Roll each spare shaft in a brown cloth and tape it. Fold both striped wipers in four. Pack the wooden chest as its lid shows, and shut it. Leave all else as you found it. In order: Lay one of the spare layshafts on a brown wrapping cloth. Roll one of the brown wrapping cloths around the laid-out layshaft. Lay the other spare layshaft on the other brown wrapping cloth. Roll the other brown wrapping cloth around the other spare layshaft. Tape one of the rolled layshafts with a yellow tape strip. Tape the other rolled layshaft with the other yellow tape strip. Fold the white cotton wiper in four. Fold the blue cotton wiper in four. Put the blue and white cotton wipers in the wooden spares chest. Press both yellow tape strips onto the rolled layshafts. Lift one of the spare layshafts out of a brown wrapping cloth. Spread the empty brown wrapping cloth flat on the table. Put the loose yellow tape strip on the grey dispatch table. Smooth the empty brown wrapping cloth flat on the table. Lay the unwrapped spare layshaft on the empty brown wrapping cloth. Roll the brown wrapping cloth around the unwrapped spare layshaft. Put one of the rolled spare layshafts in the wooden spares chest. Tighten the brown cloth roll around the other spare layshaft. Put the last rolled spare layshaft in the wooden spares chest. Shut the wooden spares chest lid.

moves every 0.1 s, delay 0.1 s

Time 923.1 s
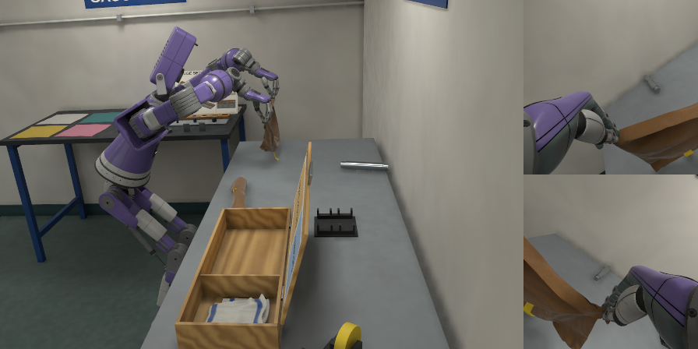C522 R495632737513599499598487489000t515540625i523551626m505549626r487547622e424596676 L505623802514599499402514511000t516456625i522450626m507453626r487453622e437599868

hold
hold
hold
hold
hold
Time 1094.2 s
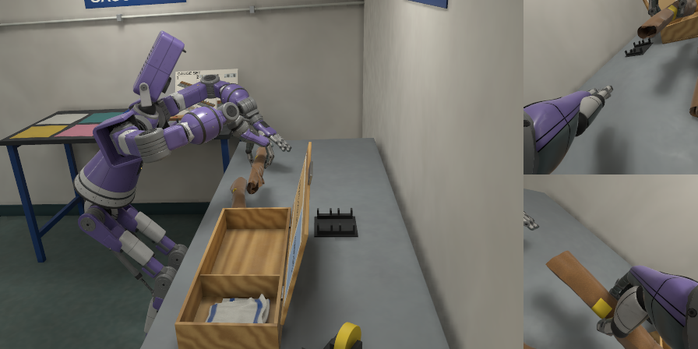C522 R488652652500600500600500503030t518522625i521568626m504566625r487564623e406613603 L494671737499600491419505558029t556396574i527357596m505346602r482355598e432611816

B501482500
B500491500
hold
hold
B500500500
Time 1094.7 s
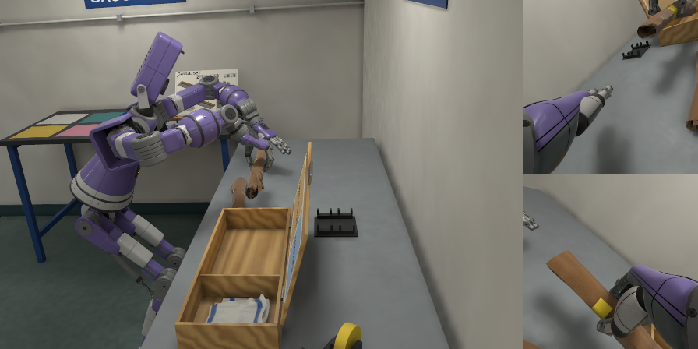C522 R488652647500600500600500503030t518522625i521568626m504566625r487564623e406613598 L494671732499600491419505558029t556396574i527357596m505346602r482355598e432611811

B501498500
B501497500
B500496500
B500496500
B500495500
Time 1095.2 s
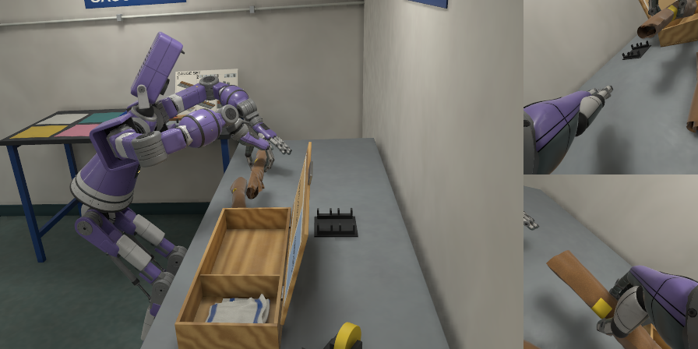C522 R488652646500600500600500503030t518522625i521568626m504566625r487564623e406613597 L494671731499600490419505558029t556396574i527357596m505346602r482355598e432611810

B500494500
B500494500
B501494500
B501493500
B501492500
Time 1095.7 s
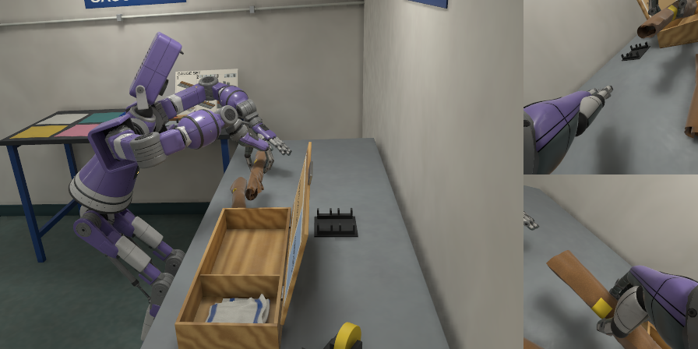C522 R488652643500600500600500503030t518522625i521568626m504566625r487564623e406613595 L494671728499600490419505558029t556396574i527357596m505346602r482355598e432611808

B500492500
B500492500
B500491500
B501490500
B501490500
